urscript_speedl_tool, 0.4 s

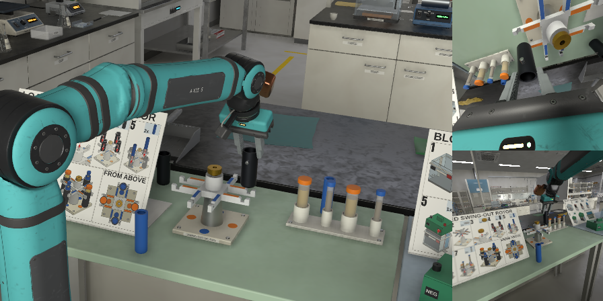R 87 555 1374, 17 90 40, -92 0 39, 37. Camera 1570, 2 38 93, 100 -6 0

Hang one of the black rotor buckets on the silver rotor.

speedl(in_tool([0.004, 0.000, 0.005, 0.00, 0.00, 0.00]), a=5)
rq_move(192)
